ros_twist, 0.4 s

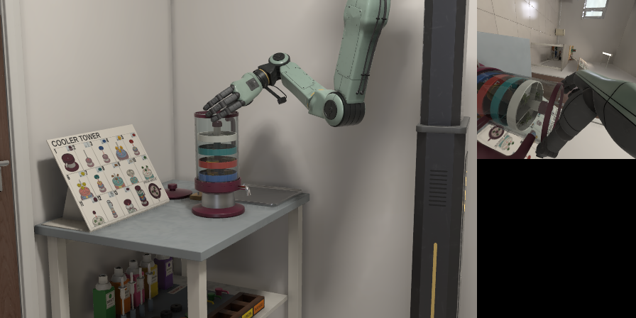R 576 -118 321, 81 12 -57, -15 99 0, 115, tips 19 -21 143, 27 132 146, 5 132 148, -16 125 146. Camera -238 1842 548, 35 -92 -17, -93 -36 -1

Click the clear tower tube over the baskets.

twist: {linear: {x: 0.003, y: -0.007, z: 0.005}, angular: {x: 0.00, y: 0.00, z: 0.00}}
gripper: {position: 0.115}
thumb: {thumb_x: 0.000, thumb_y: 0.000, thumb_z: 0.000}
index: {index_x: 0.000, index_y: 0.000, index_z: 0.000}
middle: {middle_x: 0.000, middle_y: 0.000, middle_z: 0.000}
ring: {ring_x: 0.000, ring_y: 0.000, ring_z: 0.000}
